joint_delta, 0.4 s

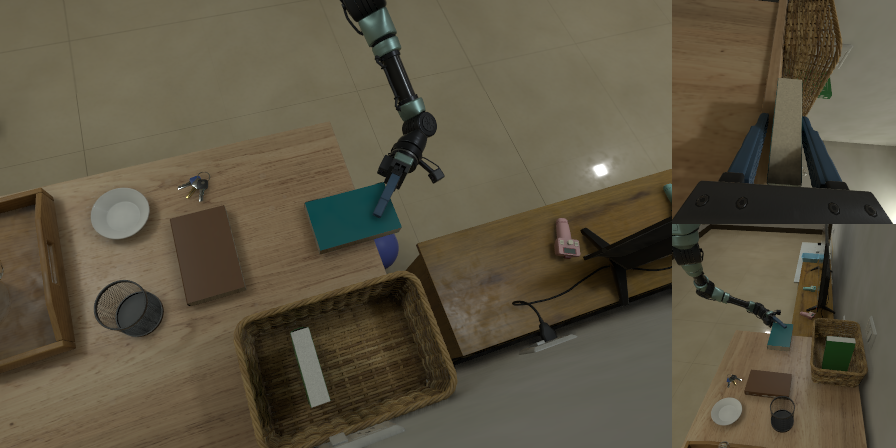R joints -117 35 117 79 40 58 29, 442 54 12, 73 -69 0, 0 0 100, 40. Torso joints 594. Camera 716 -189 817, -32 18 -93, 31 95 8

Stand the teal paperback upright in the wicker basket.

R501500499500500500500460
